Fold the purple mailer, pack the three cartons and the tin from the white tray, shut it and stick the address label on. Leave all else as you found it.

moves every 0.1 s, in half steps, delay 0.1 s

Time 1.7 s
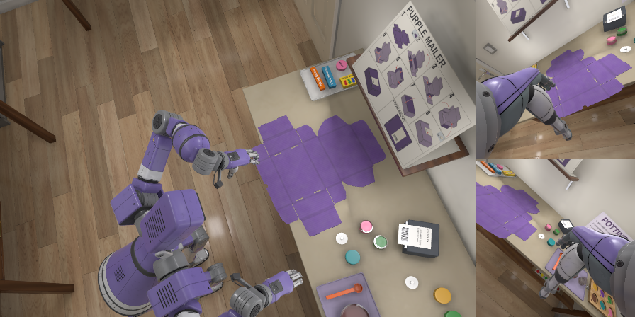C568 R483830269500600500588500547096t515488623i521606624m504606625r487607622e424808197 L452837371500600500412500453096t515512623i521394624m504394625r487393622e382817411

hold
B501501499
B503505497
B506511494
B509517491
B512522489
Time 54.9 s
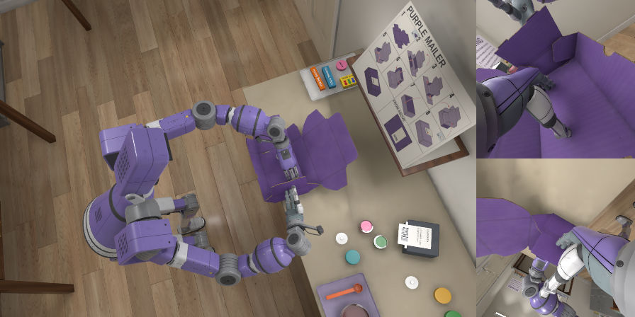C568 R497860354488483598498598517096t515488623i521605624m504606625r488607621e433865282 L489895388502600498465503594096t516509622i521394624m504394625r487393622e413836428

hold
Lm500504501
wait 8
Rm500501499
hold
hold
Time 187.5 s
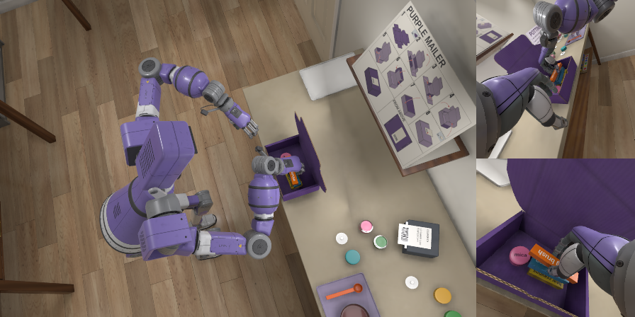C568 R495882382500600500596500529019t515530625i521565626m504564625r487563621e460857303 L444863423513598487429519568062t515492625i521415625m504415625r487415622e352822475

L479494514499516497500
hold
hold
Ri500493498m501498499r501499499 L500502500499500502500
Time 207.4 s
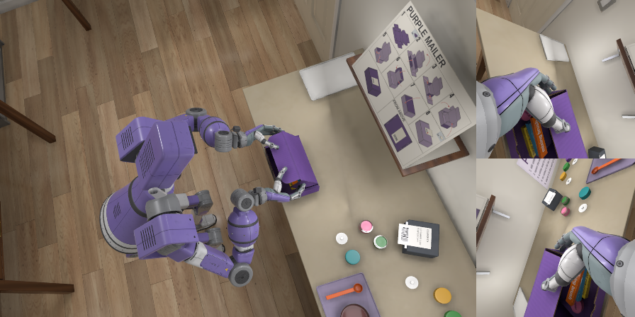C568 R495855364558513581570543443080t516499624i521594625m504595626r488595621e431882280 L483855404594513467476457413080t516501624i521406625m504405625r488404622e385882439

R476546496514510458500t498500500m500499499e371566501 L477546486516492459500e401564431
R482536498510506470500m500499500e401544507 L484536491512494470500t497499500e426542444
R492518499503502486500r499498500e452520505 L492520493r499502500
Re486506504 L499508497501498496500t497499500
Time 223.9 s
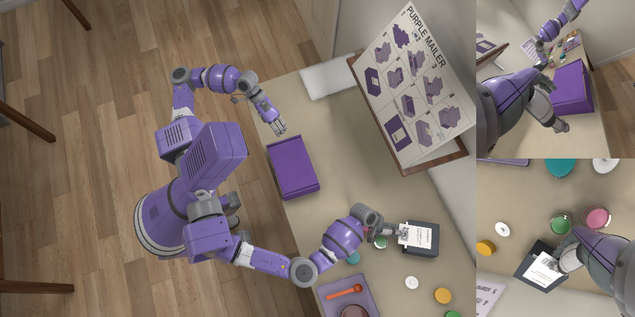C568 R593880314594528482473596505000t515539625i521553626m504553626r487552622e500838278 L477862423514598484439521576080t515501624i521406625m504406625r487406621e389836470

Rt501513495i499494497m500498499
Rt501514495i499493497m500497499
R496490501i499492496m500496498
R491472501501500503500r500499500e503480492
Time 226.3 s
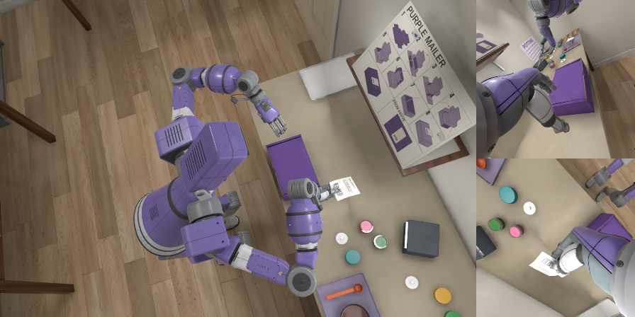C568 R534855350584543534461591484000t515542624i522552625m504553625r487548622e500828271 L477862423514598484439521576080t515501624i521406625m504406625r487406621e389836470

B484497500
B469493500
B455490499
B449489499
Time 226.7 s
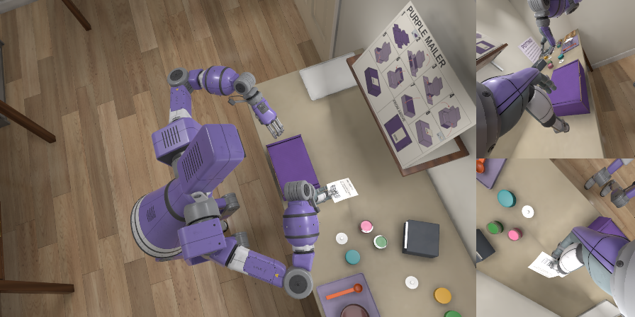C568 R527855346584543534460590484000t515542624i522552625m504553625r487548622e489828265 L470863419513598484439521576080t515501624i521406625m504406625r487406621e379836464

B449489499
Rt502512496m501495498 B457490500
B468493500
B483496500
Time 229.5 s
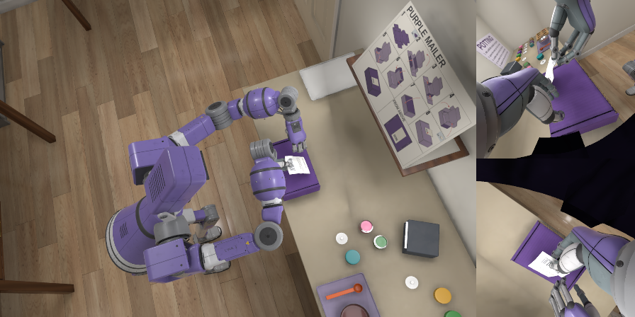C568 R492858379573564522438577482000t515541624i522552625m505553625r487548622e475819305 L498868406493600497465500594035t515478624i521428625m504428625r487427621e426841430

hold
hold
R498522499500502500500 L504502489
R496544499 L507502479
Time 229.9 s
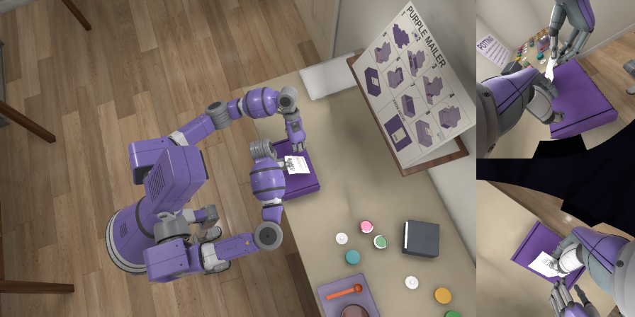C568 R492858379573564522438577482000t515541624i522552625m505553625r487548622e475820305 L498869406493600498465500594036t515478624i521427625m504428625r487427621e426842429

R490550497500502500500 L509504473
R485546495 L509504471
R481542494 L511506468500502500500
R483538494 L515508461
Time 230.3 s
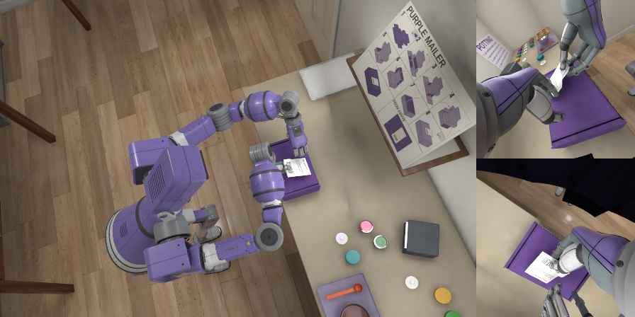C568 R490869378574564521438577482000t515541624i522552625m505553625r487548622e475826304 L499870400493600498465500594036t515478624i521427625m504428625r487427621e428843427

R489524496 L519512449
L519516441
Rt503511496m500495497 L516522444
L514526452
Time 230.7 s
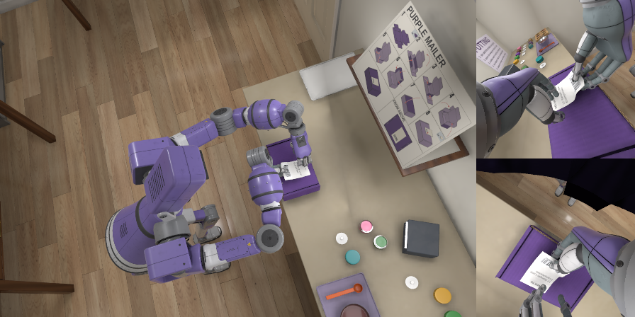C568 R488873377574564521438577483000t515541624i522552625m505553625r487548622e475828304 L503873388493600498466500594036t515478624i521427625m504428625r487427621e432845421

L510528470
L504528487
L501518496
hold
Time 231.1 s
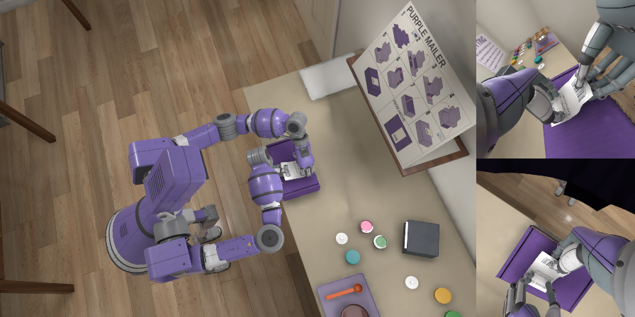C568 R488873377574564521438577483000t516541624i522552626m505552624r487548622e475828304 L505877383494600498466500594035t515479624i521427625m504430624r487427621e433847419

hold
Rt501506498i499496498m500498499 Lm500497502
Rt500501500i500501500m500499500 Lm500496502
Rt500499500m500501500r500501500 Lt500497500i500501500m500498501
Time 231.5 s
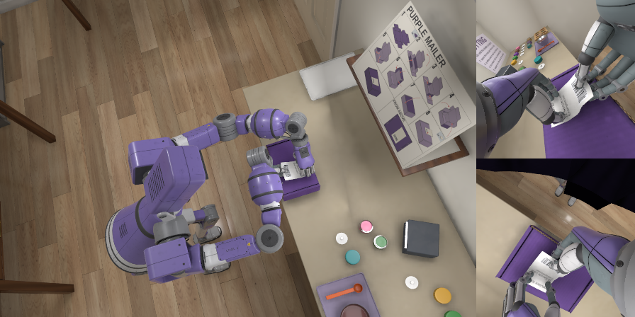C568 R488873377574564521438577483000t516541624i522552625m505553625r487548622e475828304 L505877383494600498466500594036t515479624i521427625m504430624r487427621e433847419

Rt500498500i500502500m500502500r500502500 Lt501493499i500503500m500500501
Rt500498500i500502500r500503500 Lt501492499i500504500
Rt500497500i500503500m500503500r500504500
Rt500492500i500512500m500508500r500514501 Lt500495500
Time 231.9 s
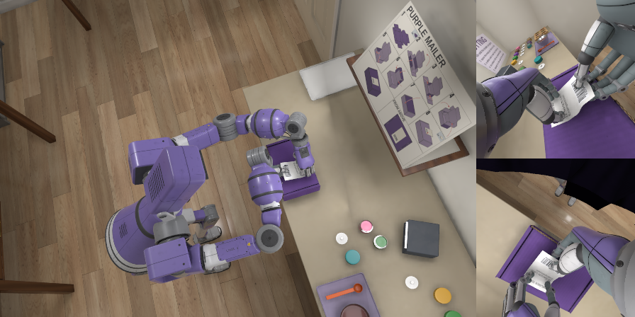C568 R488873377574564521438577483001t516539624i522554626m504555625r487550622e475828304 L505877382494600498466500594029t516475623i521431625m504431624r487427621e433847419

Rt500492500i500514500m500509500r500511500 Lt499500500i500499500m500498501
Ri499512499m500507500 Lt499502500
Rt499497500i499503500m500504500r500505499 Lt499503500i500498500
Ri500497500m499503500 Lt499504501
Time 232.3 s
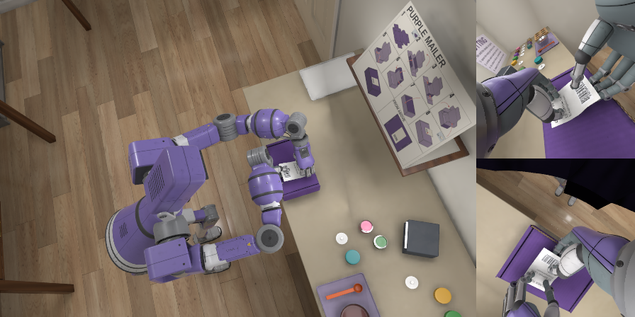C568 R488873377574564521438577483021t516531624i521568625m504565626r487562622e475828304 L505877382494600497466501594027t516473623i521431625m504431623r487427621e433847419

Rr500502500 Lm500497502
Rt500499500
Ri500499500m500499499 Li500498501
Rm500497500 Lt499505501
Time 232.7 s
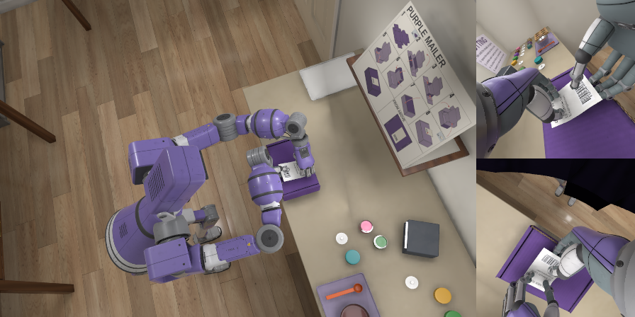C568 R488873377574564521438577483021t515530624i521565625m504567626r487565622e475828304 L505877382494600497466501594027t516473623i521430625m504431624r487427621e433847419

hold
hold
hold
hold
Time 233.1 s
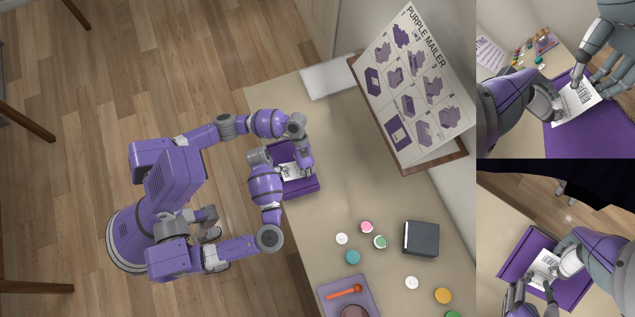C568 R488873377574564521438577483020t515529624i521564625m504565626r487565622e475828304 L505877382494600497466501594028t515474624i521430625m504431624r487427621e433847419

R504502501
hold
hold
hold
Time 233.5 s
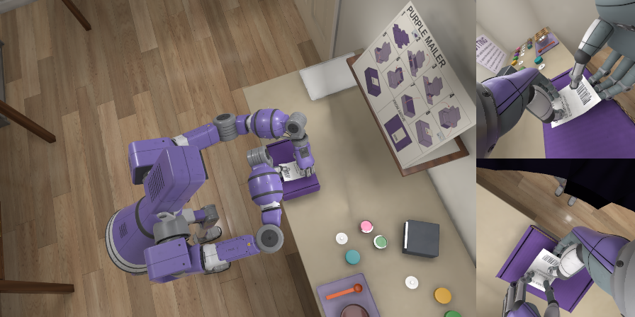C568 R488873377574564521438577483020t515529624i521564625m504565626r487565622e475828304 L505877382494600497466501594028t515474624i521430625m504431624r487427621e433847419

R489500496t500494500i500506500m500505500r500506500
R477498493t500489500i499514500m500511500r500511500
R471498491t500486500i500515500m500514500r501511500
R471498493i500509500r500509500
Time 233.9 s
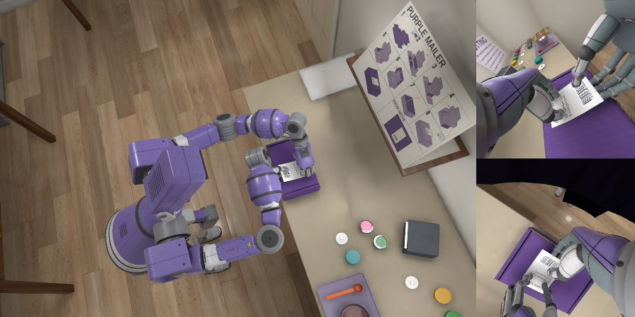C568 R484872376574564521438577483036t515522624i521574625m503572626r487573622e475828303 L505877382494600497466501594028t515474624i521430625m504431624r487427621e433847419

R463492490t500495500
R454484485501500498500r500503500
R447462483502500494500e502462501
R448444479503500490500e502430501
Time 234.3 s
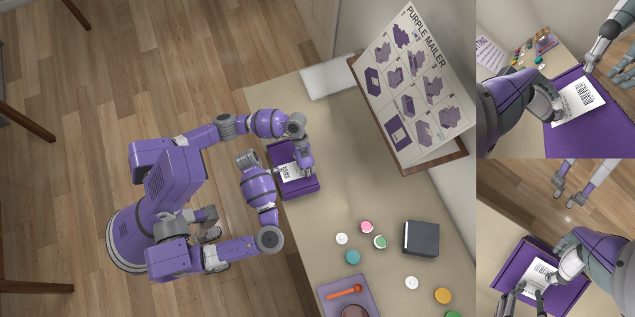C568 R475869374575563521439578483050t515514624i521580625m503580626r487579622e475825303 L505877382494600497466501594029t515474624i521430625m504431624r487427621e433847419

R469442458504498489500e507418471
R500452437503496490500e509436442
R527464423502496492500
R548474417502496494500
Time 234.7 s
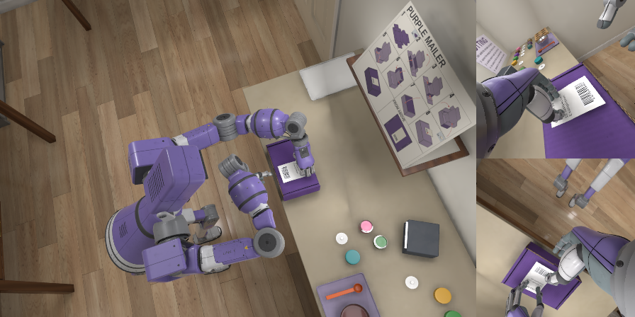C568 R470857363579556525447583484050t515514624i521580625m503580626r488580622e477812291 L505877382494600497466501594030t515475624i521430626m504431624r487427621e433846418

R555482415501494496500
R555482415501494496500
R555484417501494496500
R555484417499494496500
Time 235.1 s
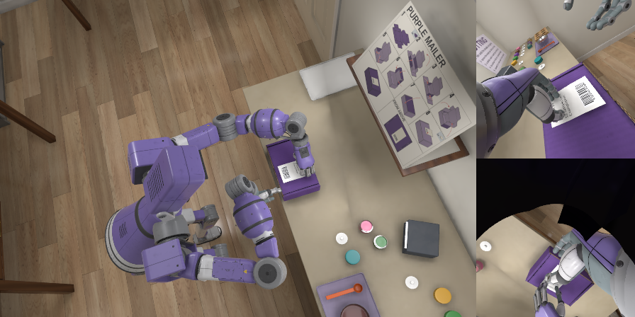C568 R481853345580553529450585483050t515514624i521580625m503580626r488580622e475812266 L505877382494600497466501594030t515475624i521430626m505431624r487427621e433846418

R553482416499496496500
R555482415501496496500
R555484417501494496500
R552484418501494496500
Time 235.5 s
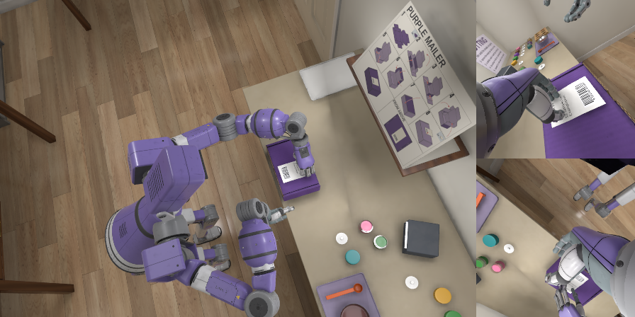C568 R492849326580550533453587481050t515514624i521580625m503580626r488580622e466814245 L505877382494600497466501594030t515475624i521430625m505431624r487427621e433846418

R553482414502494494500
R551482420502494494500
R533490452
hold
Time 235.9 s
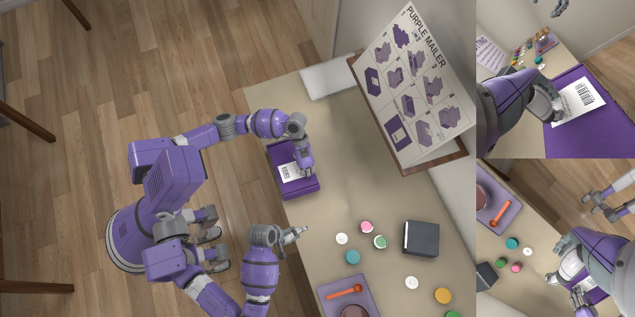C568 R503845308580547537457588481050t515514624i521580625m503580626r488580622e455815231 L505877382494600497466501594030t515475624i521430625m504431624r487427621e433846418

hold
hold
L489500501501498503500
L480488498
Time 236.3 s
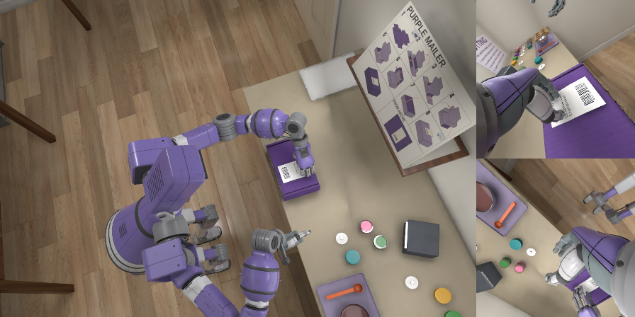C568 R503845308580547537458588480050t515514624i521580625m503580626r488580622e455815231 L505877382494600497466500594031t515476624i521430626m504430624r487427621e432847419

R500500500 L465488491500498500500t500502500i500499500
L456496488
L467510491
L487518496
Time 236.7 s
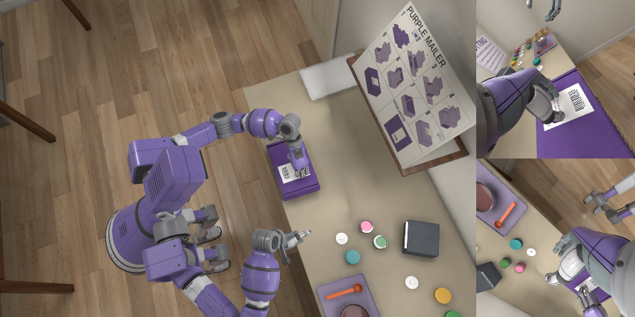C568 R503845308580547537458588480050t515514624i521580625m503580626r488580622e455815231 L497876381494600498464500593035t515478624i521428626m504428625r487427621e427851424

L498514499
L498506499
L490496499m499498501e496496511
L478486495
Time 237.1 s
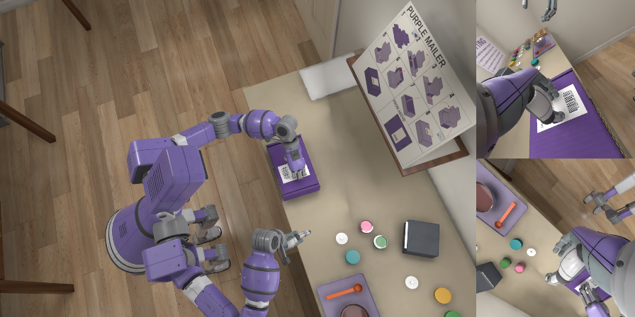C568 R503845308580547537457588480050t515514624i521580625m503580626r488580622e455816231 L496877380494600497464500593035t515479624i521428626m504429625r487427621e426851425

L466488489
L458498486
L470512490
L487518496
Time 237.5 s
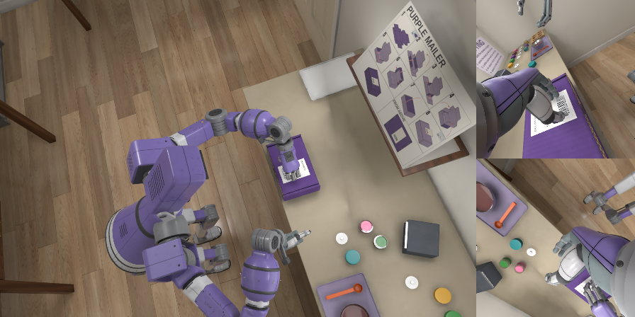C568 R503845308580547537458588480050t515514624i521580625m503580626r488580622e455816231 L488876378494600498464500593036t515478624i521428626m504427625r487427621e421853428

L498514499
hold
Lm501499501
hold
hold
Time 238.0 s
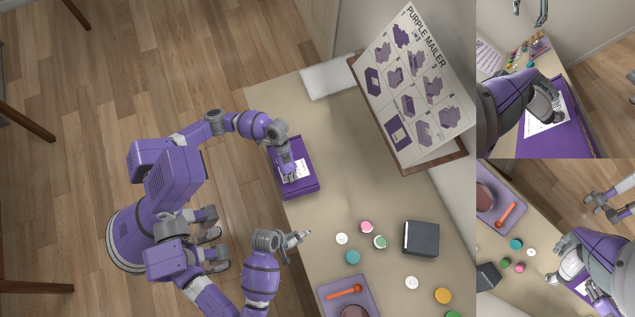C568 R503845308580547537457588480050t515514624i521580625m503580626r488580622e455816231 L488877378495600497465501594035t515478624i521428626m504428625r487427621e421854428

L492464506t500506500i500494499m500493501r500494500
L480426515500496500500t500511500i500488499m500486501r500489500
L453430535496488494500t500511500i500489500r500489500
L426466554492482491500m500494499
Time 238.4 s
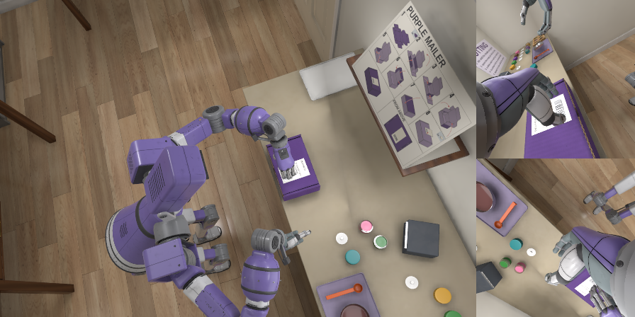C568 R503845308580547537457588481050t515514624i521580625m503580626r488580622e455816231 L483867381496600496461502592056t515488624i521418625m504416626r487417621e417851433

L412486562490482491500
L410490563490480491500m500501500
L409492565490480491500
L412494564490480491500
